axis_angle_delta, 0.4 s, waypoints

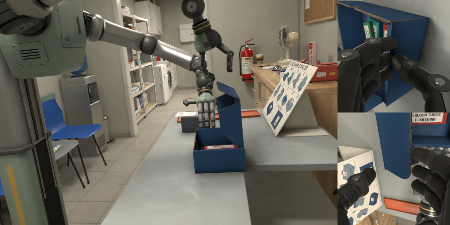R 620 19 293, 32 6 -95, -94 9 -32, 45, tips 0 -32 145, 23 31 146, 0 31 146, -23 30 146. L 568 98 82, -6 -77 -64, 6 64 -77, 0, tips 0 6 144, 23 -6 147, 0 -8 147, -23 -6 147. Base. Camera 500 -980 393, -7 97 -22, 99 5 -10

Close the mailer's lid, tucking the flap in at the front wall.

right position: 4.2 -0.2 -1.9; rotation: 0.10 1.00 0.00 2.5; gripper: 4.5; thumb: 0.0 0.0 0.0; index: 0.0 0.1 0.0; middle: 0.0 0.0 0.0; ring: 0.0 -0.1 0.0
left position: -0.1 0.0 -0.7; rotation: 0.98 0.21 0.02 0.8; thumb: 0.0 -0.1 0.0; index: 0.0 0.5 -0.2; middle: 0.0 0.4 -0.2; ring: 0.0 0.5 -0.2
base: 0.0 0.0 0.0
